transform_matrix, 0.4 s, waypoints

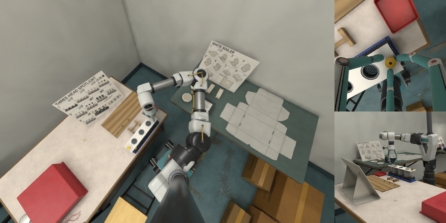R 413 -158 129, 0 0 -100, -78 -62 0, 32, tips 0 -23 200, 19 11 200, -20 11 200. Base. Camera 131 -47 987, 26 -25 -93, -70 -71 0
matrix: 0.620 -0.785 -0.002 0.413 -0.785 -0.620 0.005 -0.158 -0.005 -0.001 -1.000 0.129; gripper: 0.032; thumb: 0.000 -0.023 0.200; index: 0.019 0.011 0.200; middle: -0.020 0.011 0.200
base: 0.000 0.000 0.000

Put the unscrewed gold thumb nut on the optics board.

matrix: -0.427 -0.904 0.002 0.414 -0.904 0.427 0.005 -0.158 -0.006 0.000 -1.000 0.129; gripper: 0.022; thumb: 0.000 -0.017 0.200; index: 0.015 0.008 0.200; middle: -0.015 0.008 0.200
